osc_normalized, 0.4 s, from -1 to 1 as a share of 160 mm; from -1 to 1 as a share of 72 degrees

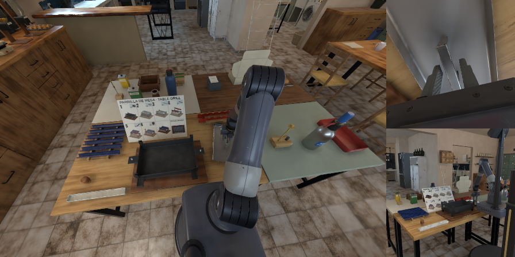R 461 -151 60, 0 0 -100, -27 -96 0, 34. Base. Head -8 52. Camera 16 142 793, 61 -9 -79, -14 -99 0

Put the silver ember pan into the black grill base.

[0.004, 0.000, 0.002, 0.000, 0.000, 0.000, 0.99, 0.000, 0.000, 0.000, 0.000, 0.000]
